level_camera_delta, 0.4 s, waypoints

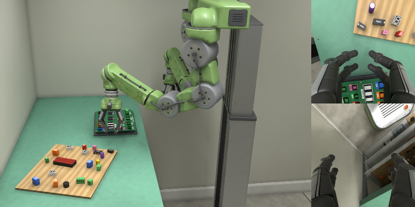R 100 762 2021, 0 100 0, -54 0 -84, 126, tips 18 -74 147, 18 74 147, -18 74 147, -18 -74 147. L -187 729 1523, -1 98 -19, -100 0 2, 24, tips 18 20 147, 18 -20 147, -18 -20 147, -18 20 146. Base. Camera 805, 1 37 93, 100 -2 0

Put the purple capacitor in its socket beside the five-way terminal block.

R500500500500500500500 L478506363493509500499t500500500i500500500m500500500r500500500 B500500500
